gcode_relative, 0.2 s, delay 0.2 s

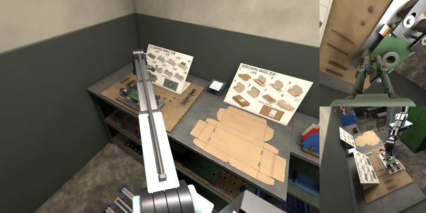R 627 -571 141, 1 0 -100, -61 79 0, 16. Base. Camera 1 102 792, 41 -59 -70, -83 -56 0

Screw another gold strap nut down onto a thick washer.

G91 G1 X19.5 Y23.3 Z4.7 A-0.1 B0.1 C14.3 S7.5
